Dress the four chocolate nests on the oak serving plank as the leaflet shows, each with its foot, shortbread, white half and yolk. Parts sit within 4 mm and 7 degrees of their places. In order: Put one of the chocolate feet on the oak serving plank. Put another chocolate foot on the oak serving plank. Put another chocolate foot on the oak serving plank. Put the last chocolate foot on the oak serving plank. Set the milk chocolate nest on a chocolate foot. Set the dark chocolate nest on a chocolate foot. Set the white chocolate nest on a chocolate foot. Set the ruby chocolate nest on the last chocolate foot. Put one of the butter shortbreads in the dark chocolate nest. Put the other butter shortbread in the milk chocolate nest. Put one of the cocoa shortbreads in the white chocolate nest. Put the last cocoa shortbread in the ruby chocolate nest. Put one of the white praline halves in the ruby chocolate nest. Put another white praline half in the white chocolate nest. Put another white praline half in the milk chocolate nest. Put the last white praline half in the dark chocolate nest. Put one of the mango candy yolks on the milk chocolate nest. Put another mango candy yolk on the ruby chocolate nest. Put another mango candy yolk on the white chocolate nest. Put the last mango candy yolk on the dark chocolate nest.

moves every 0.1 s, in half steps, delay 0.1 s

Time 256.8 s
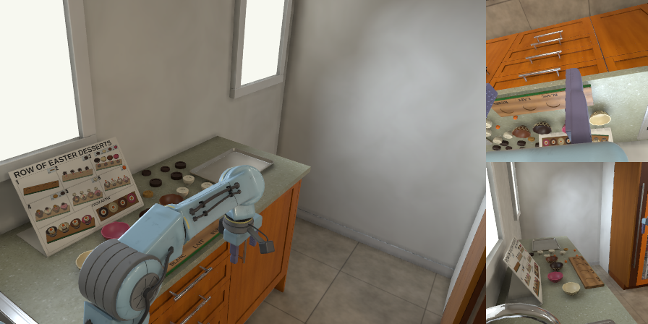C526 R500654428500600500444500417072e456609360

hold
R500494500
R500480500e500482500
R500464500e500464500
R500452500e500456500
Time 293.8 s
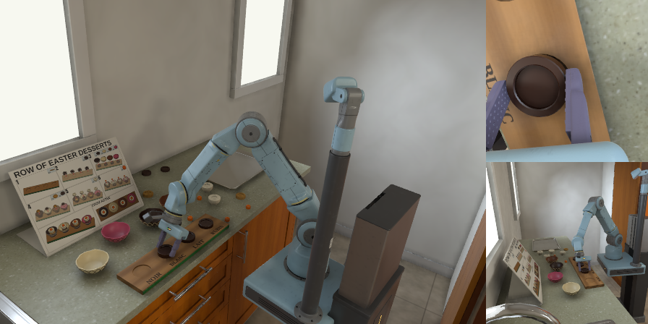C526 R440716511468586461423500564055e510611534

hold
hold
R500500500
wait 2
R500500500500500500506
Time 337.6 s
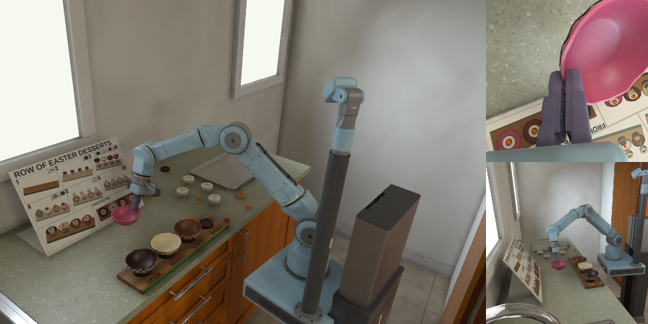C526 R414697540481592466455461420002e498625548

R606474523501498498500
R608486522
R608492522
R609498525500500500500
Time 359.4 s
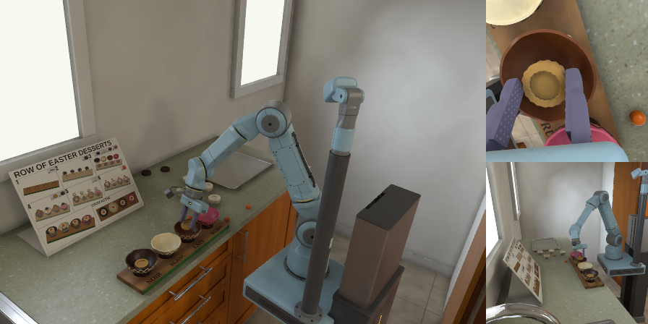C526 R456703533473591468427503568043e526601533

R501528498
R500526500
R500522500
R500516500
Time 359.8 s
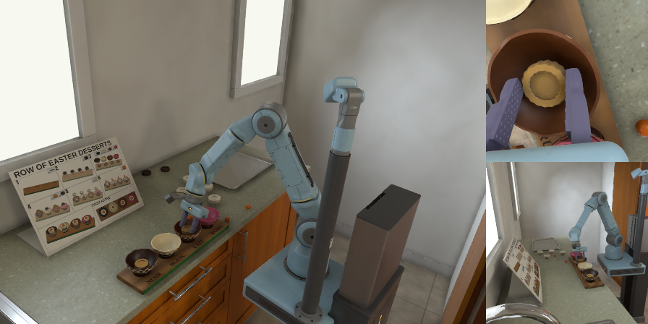C526 R456709533473590467427503568043e523603535

R502508501
hold
R500502500
hold
hold
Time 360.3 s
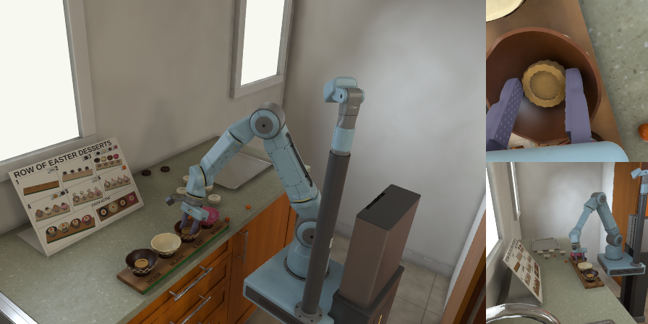C526 R456711533473590467427503568043e522604536

hold
R500500500500500500503
hold
hold
hold
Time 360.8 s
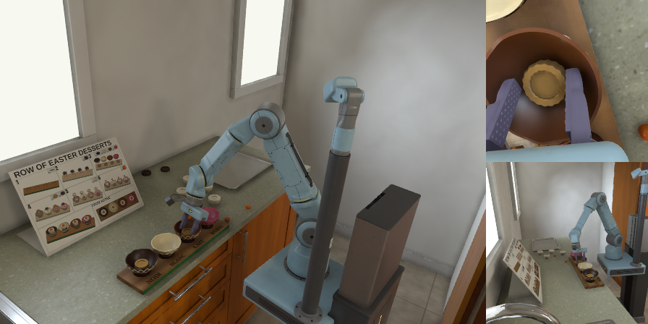C526 R456711533473590467427503568046e522604536

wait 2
R500498500
R499494502
R499482502
R497470505
R491458520
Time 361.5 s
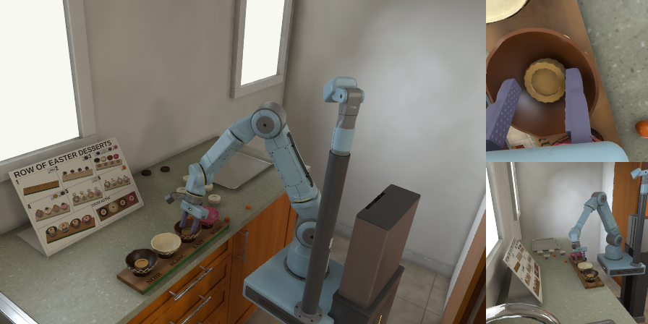C526 R456708533473590467427503568046e523603535

R483454541499502502500
R473464567496512503500
R464474587495520504507
R458486598493528508500
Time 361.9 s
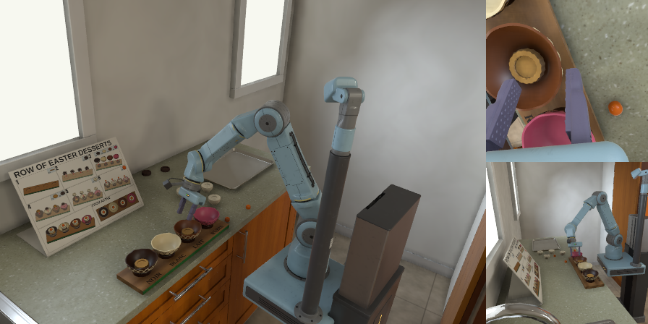C526 R451700544469589467431503572047e525602537

R457494600494534511500
R456500602494536511500
R457504600496536512500
R457508600496536512500
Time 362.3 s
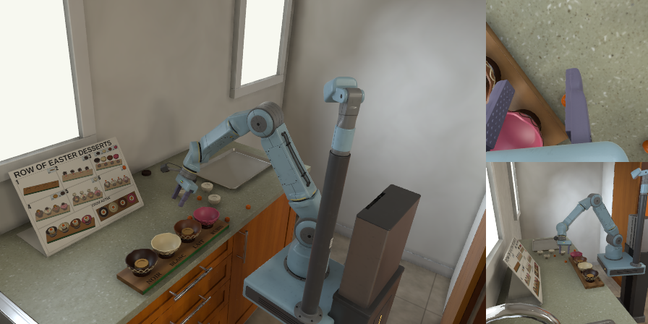C526 R442699566456585472451503587053e521606545

R457508600495536513500
R457508604497536514500
R460508603500536513500
R459508601500536513500
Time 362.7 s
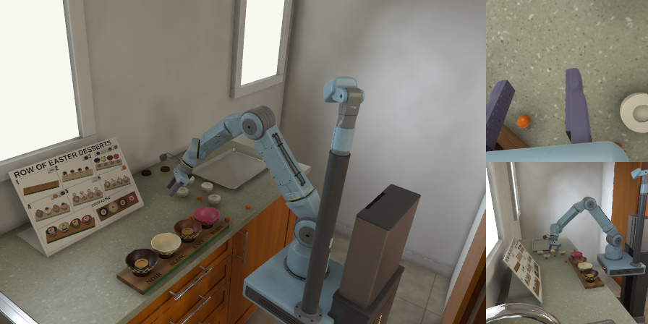C526 R433700588442580483475502597053e516612554

R458508602500536513500
R458508602500536513500
R460508603502536513500
R460508603504536514500
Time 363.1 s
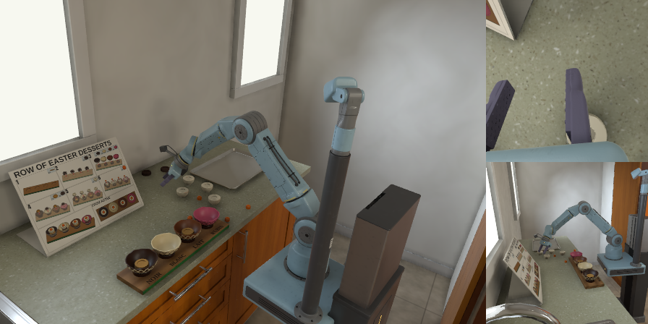C526 R425702610433574500501502600053e510620562

R459506601504536514500
R460508603504538514500
R461510602505536512500
R463512603505536512500
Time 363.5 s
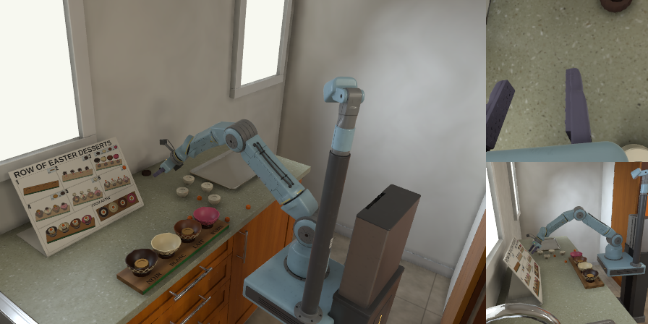C526 R416704633429568520528501596053e503631568

R462514600505534512500
R466516588505524507500
R471516571504514505500
R481516544
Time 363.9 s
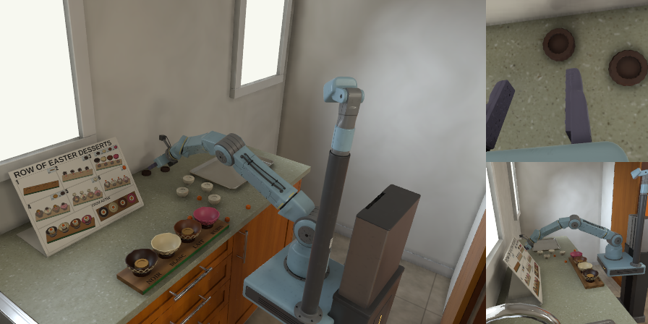C526 R409707653431563537547500588053e495648574

R488514523
R495508509
R498504504
hold
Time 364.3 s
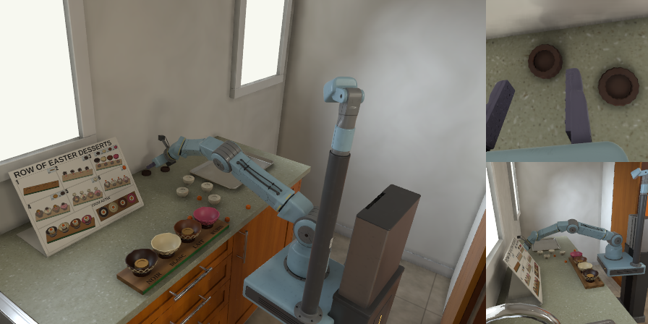C526 R407709658431562538548500587053e492657578

hold
hold
R495500502
R483506507
R471516512501500503500
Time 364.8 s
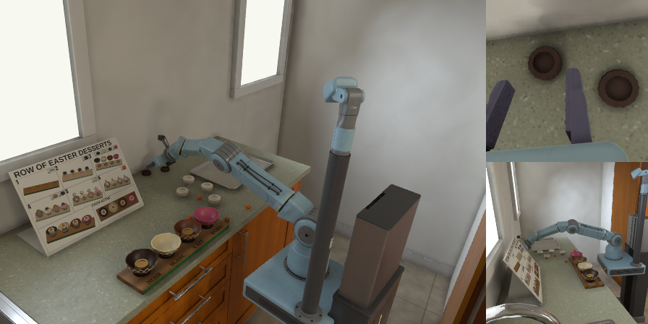C526 R406709658431562538548500587053e492658578

R464530512
R464538512
R474538506
R487530500
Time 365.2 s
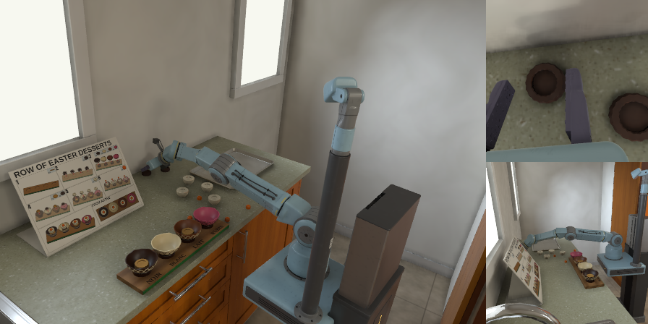C526 R399716661431561538549500587053e490672582

R495518497
R497514496
R499508497
R499500497
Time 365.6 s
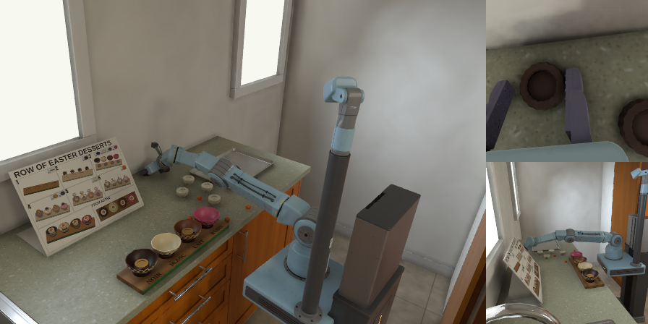C526 R398720660431561538548500587053e489678582

R499500497
R498500499499500502488
hold
hold
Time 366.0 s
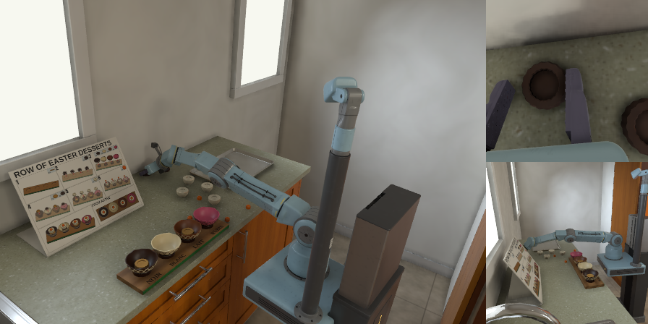C526 R398720660430560538548501587050e489677582

hold
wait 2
R500496500
R501488498
R504476493
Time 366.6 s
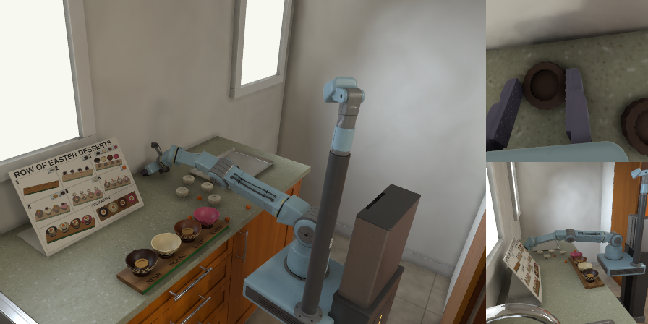C526 R398719660430561538548501587043e490677582

R507468483500498500500
R516464466501490498500
R524470447501480498500
R531478430498472499500
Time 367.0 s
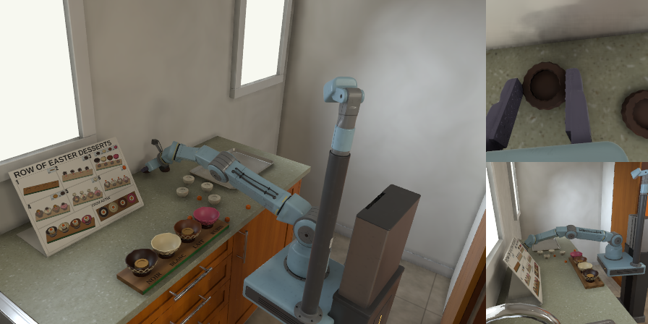C526 R399714656429561536546500589043e490666579

R533488422498466499500
R532496420498464499500
R531502421498466499500
R530510428498470499500
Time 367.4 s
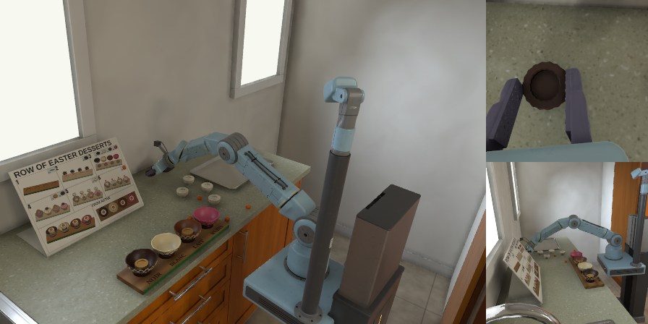C526 R406710640423561519524500597043e498647578

R528516436500476500500
R524526452500486500500
R516532466
R510532482
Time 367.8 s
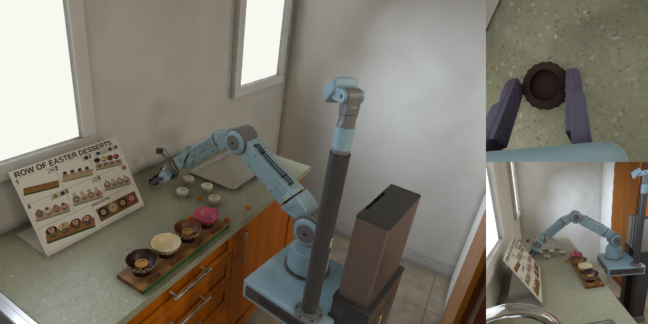C526 R412713626421561506507500600043e505639579

R504526493498500499500
R502518501
R500512500
R500506500
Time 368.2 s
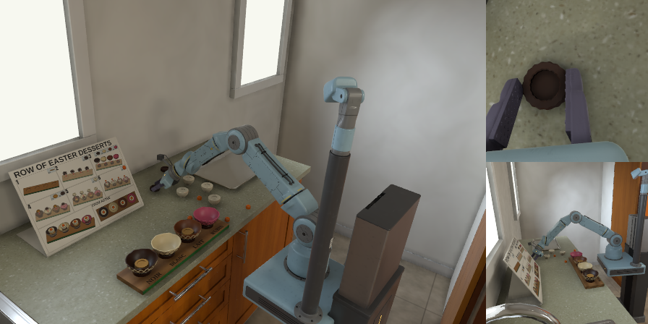C526 R413719624421561505507500600043e505640580

R500502500500500500510
hold
hold
hold
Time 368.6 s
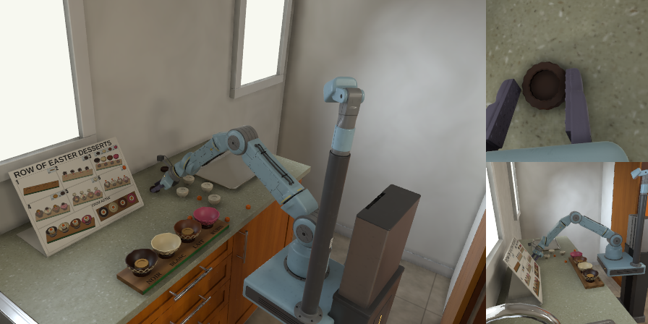C526 R413720624421561505507500600052e505640581

R501500503501500498500
R500498504500500491500
R500498504500500484500
R499498502498500478500
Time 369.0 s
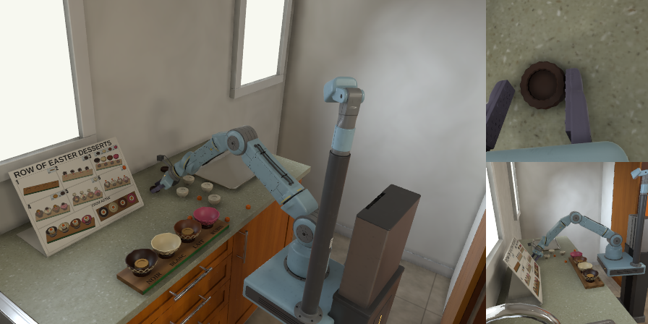C526 R413720624423563505507500600053e504640579

R499502502498500474500
R499502502498500470500
R498502499498502470500
R498502499498502470500
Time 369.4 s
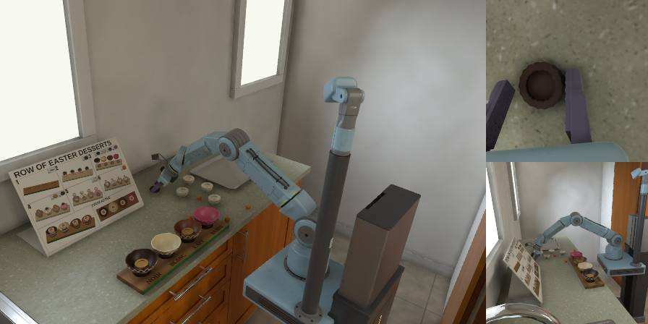C526 R413719625436577504506500600053e496643572

R500502500499500472500
R500502500500500475500
R500502500500502479500
R498500499499500488500
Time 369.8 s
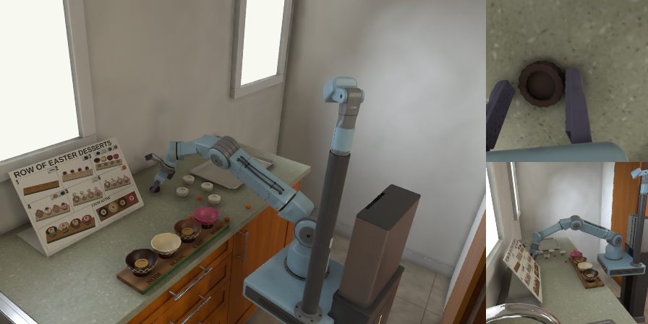C526 R413720624453588503507500600053e490649567

hold
R501498503500500500500
hold
R500502500
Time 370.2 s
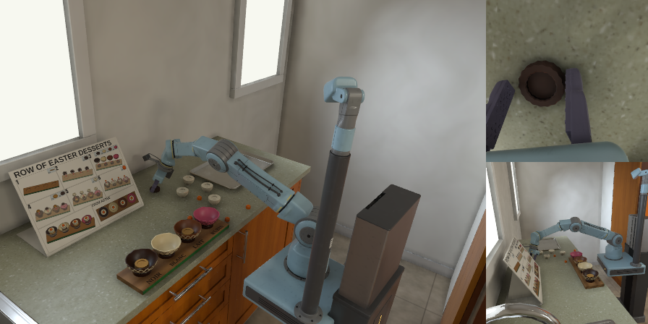C526 R412720624458591503507500600053e488651566

R502502496
R501502494499500502500
R500502496
hold
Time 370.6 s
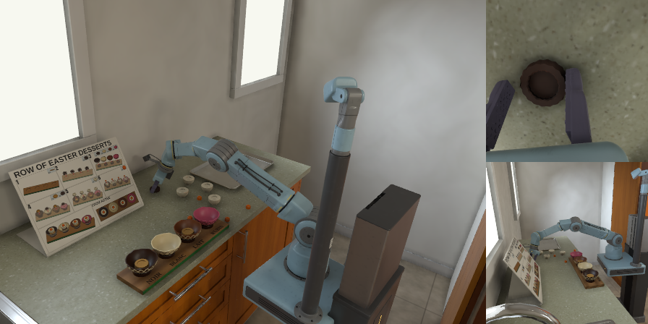C526 R413720624457590503507500600053e488651566

R500500500
R500500500500500500488
hold
R500500500
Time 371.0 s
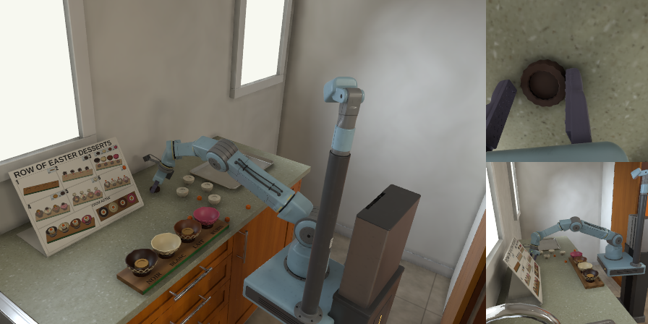C526 R413720624457590503507500600047e488651566

hold
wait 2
R500494500
R501488498
R500476491
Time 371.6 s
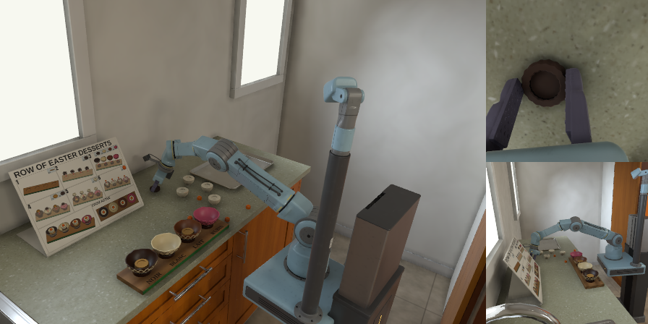C526 R413719624457590503507500600043e488650566

R502468480
R506462455500498500500
R508462431500494500500
R511466413500486500500
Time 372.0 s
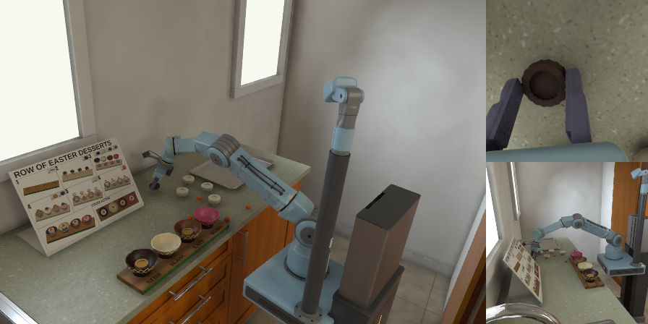C526 R414712617457590502506500600043e490644562

R512472402498480499500
R514476394498476499500
R512480393498474499500
R514484394498474499500
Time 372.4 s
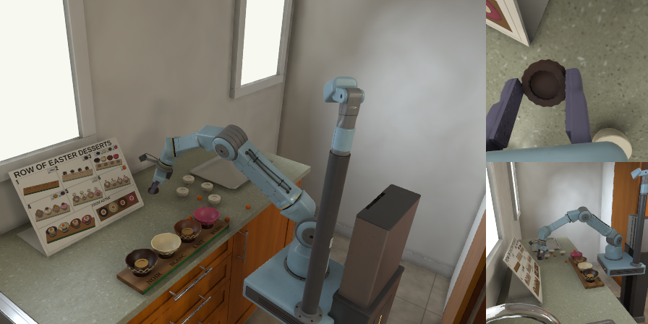C526 R416707595457590495491501600043e494631550

R513486396498474499500
R514486394498474499500
R514484394499474497500
R516484395499474497500
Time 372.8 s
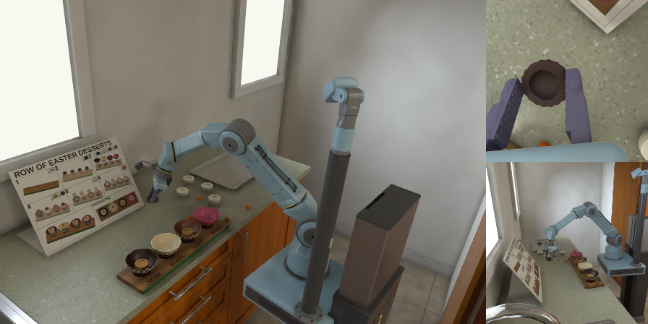C526 R420703570460590486469501595043e501620538

R517486393498474499500
R520486395498474499500
R522486396498474499500
R526486398500476500500
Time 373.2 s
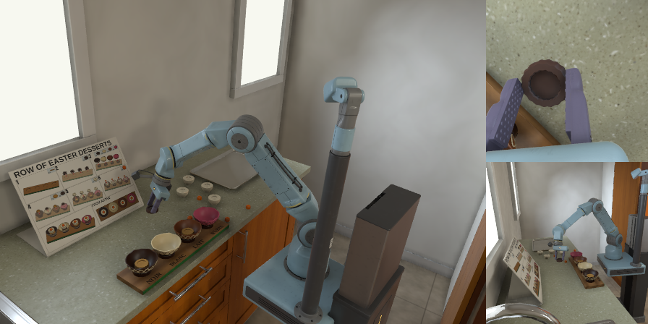C526 R423700549463590478453502588043e505615532

R530486398501474498500
R538486400499474497500
R542488405498474499500
R548492412498476499500
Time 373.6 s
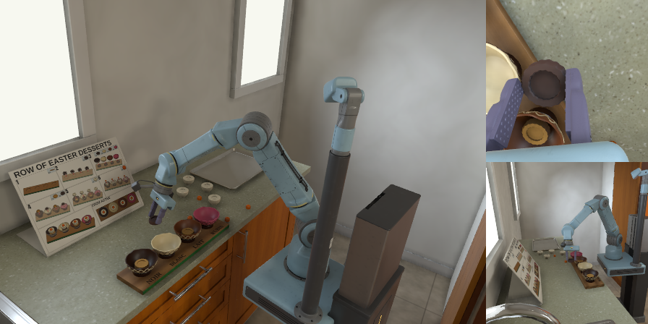C526 R430697528469591472438503578043e512609524

R548502419499480497500
R540518438499486497500
R529530459500492500500
R516530479
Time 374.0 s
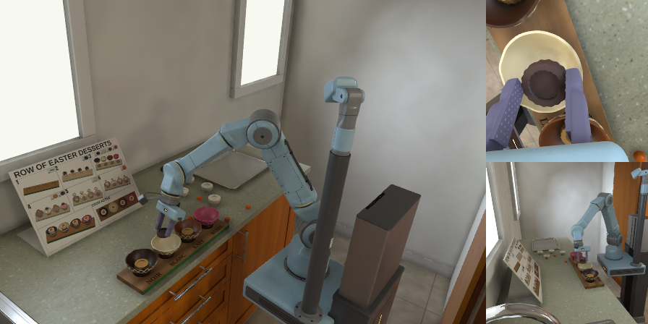C526 R440699512473591468428503569043e518605520

R507522492
R501514498
hold
hold
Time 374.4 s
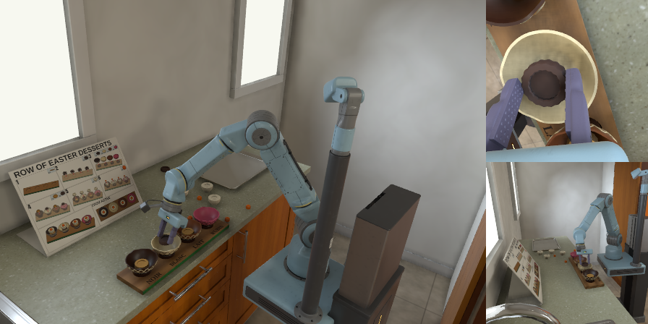C526 R441704510473591468427503569043e517606519

hold
R499510502498500499500
R499522502
R500528500
R501526498499500502500
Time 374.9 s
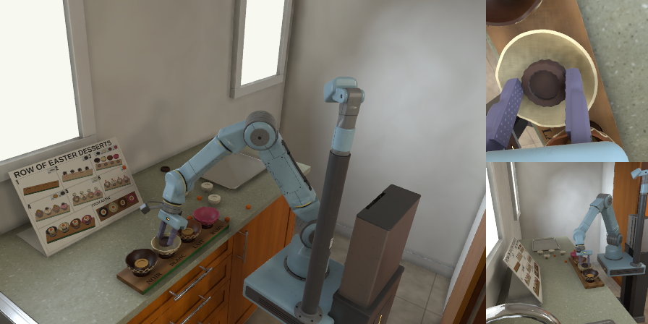C526 R441706510474591467427504569043e515607520

R502520501
R501514503
R500508500
hold
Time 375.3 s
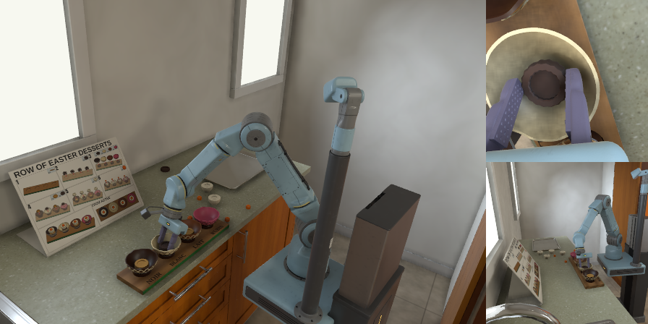C526 R441710511473590467427504569043e513608521

R500502500
hold
hold
R500500500500500500503
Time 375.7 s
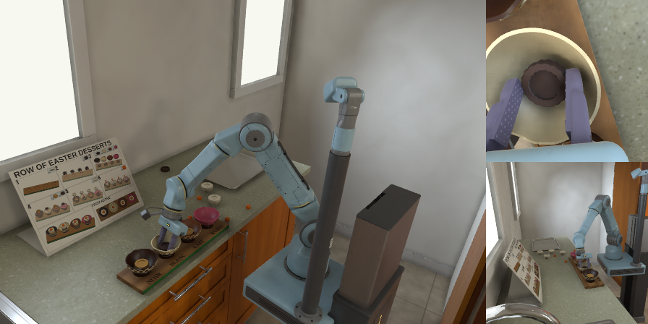C526 R441711510473590467427504569043e513608521

hold
hold
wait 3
R500498500
R500494500
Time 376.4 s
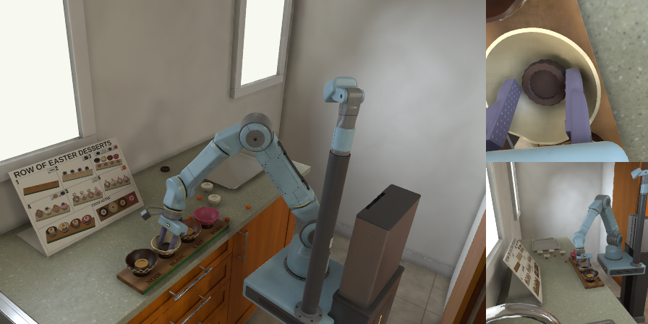C526 R441711510473590467427504569046e513608521

R499482502
R497468505500498500500
R498458521500494500500
R495456538500488500500
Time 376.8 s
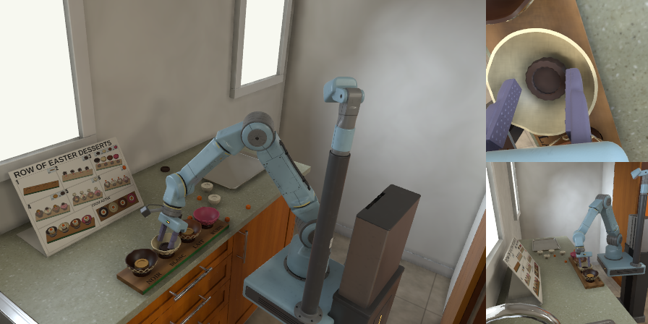C526 R441707511473590466427504568046e515607521

R495466547497472501500
R497478548497454501507
R499490545497442501500
R500492541496436503500
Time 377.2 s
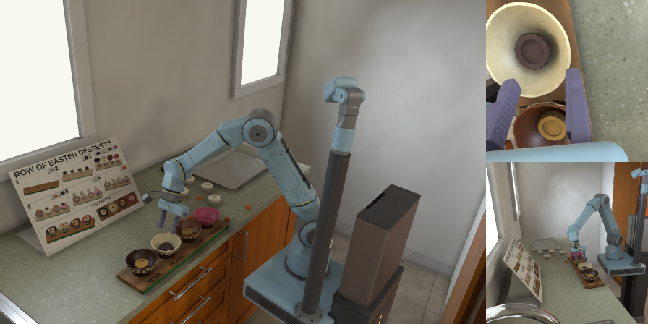C526 R440700520480590461414504552046e515607527

R501494539495432502500
R501496539496432500500
R500498541496432500500
R500500541496432500500
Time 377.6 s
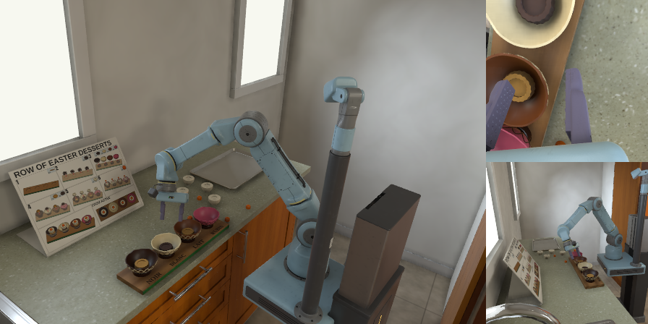C526 R440698529501588453400503504053e509613537

R501500544496432500500
R501500544496430500500
R501500544496432498500
R501502544496432498500
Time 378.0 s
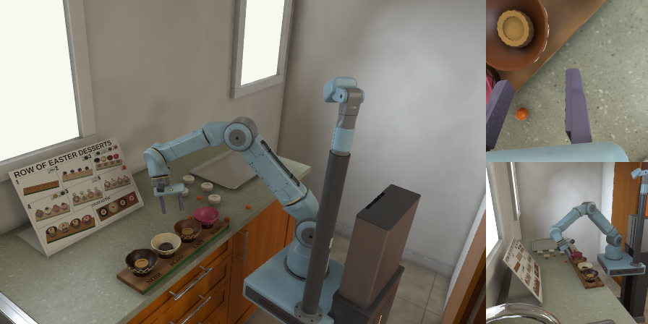C526 R441698538525587457411502454053e501621546

R501502544496432498500
R500502546497432496500
R500504546497430496500
R499504547497430496500
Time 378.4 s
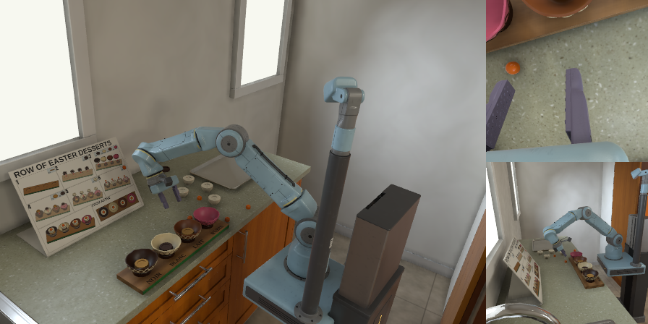C526 R441698548544585473445502417053e495630550

R499502547497430496500
R498502546500430496500
R497504548500432496500
R497502548500432496500
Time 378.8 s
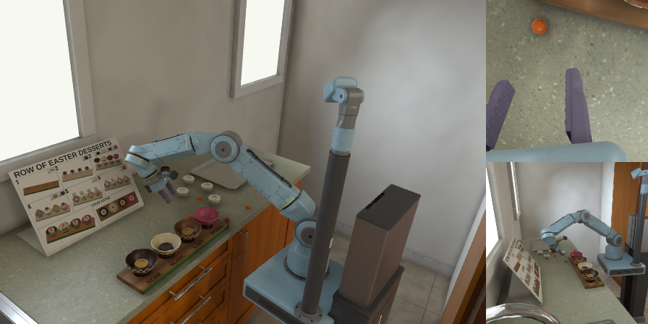C526 R441699559555584498494501400053e491635549

R496502550500430496500
R493502546502430496500
R492502548502430496500
R492502548502430496500
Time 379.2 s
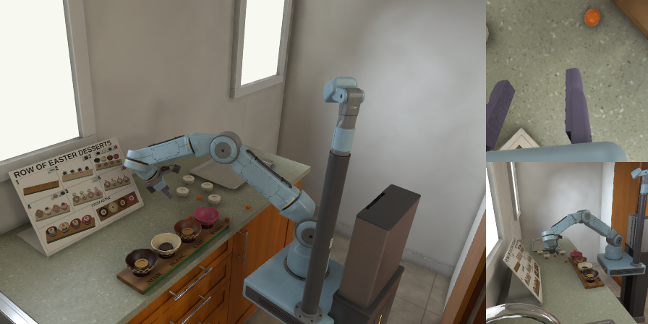C526 R440699569551582525543501410053e491634548

R490502547504432497500
R489502546503430499500
R489502546503430499500
R490500547503432499500e539468525
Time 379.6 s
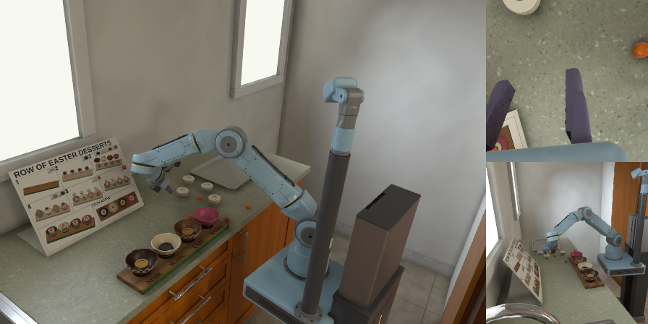C526 R438700580534580550583500444053e496628549

R490502544503432499500e543468530
R488502543504432500500e545470531
R487502541504432500500
R487502545504434502500
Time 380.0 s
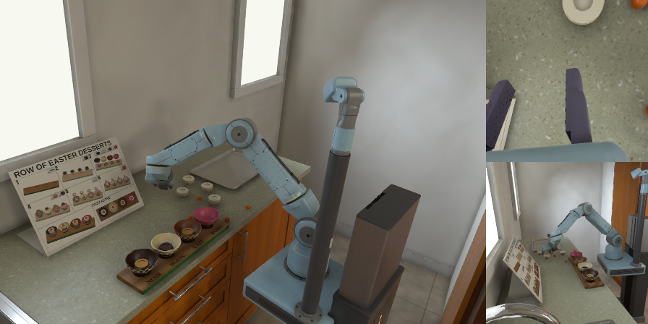C526 R435700590506578562600500491053e504622554

R488504555502446501500
R489504567502458501500
R489508587501476503500
R490508606499492502500
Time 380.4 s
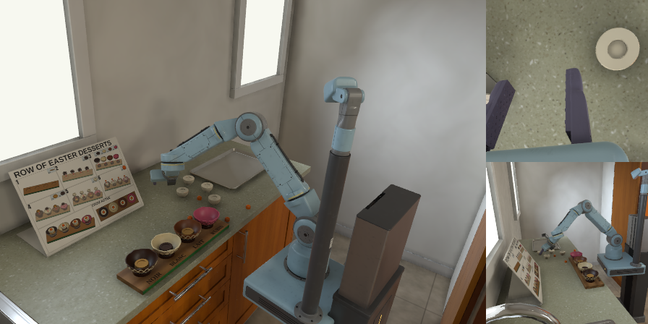C526 R432701601480577561595499532053e512619562

R489508617
R488508619
R488508619
R488510619
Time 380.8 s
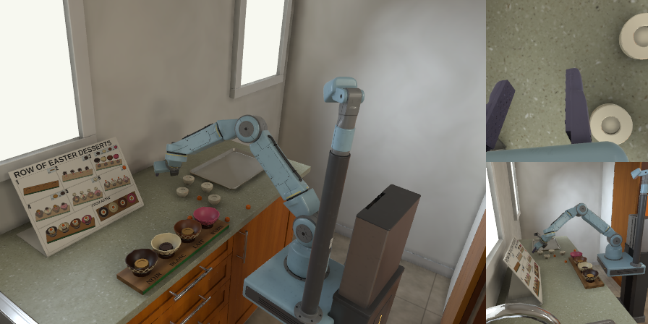C526 R430702625477577560593500536053e512627574

R489512617
R489512612
R492514595
R493516576
